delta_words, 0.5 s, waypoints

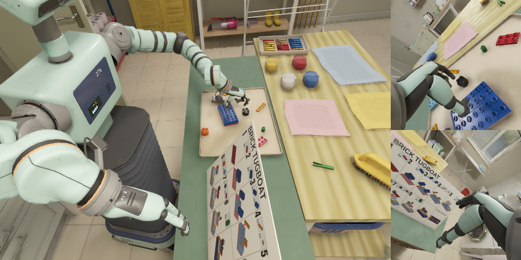R -111 396 149, -1 100 0, 98 1 -22, 81, tips 13 -10 103, 18 89 104, 3 90 105. L 109 686 742, 0 100 0, -98 0 -19, 37, tips 13 -5 97, 13 -74 99, 6 -36 63. Base. Camera 748, -8 74 67, 99 11 0

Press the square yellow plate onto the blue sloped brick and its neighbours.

R away 1 tipaway 0 L left 31 down 10 away 112 ccw 9 close 19t500485496i502516493m500500497 B500500500
